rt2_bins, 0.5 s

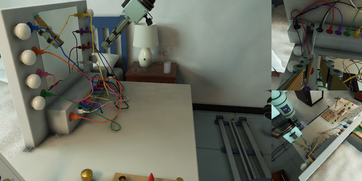R 898 -134 257, 70 -1 -72, 1 100 0, 21. Camera 585 869 479, 17 -90 -41, -98 -17 -2

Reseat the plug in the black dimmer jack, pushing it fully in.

0 105 131 51 127 126 129 224
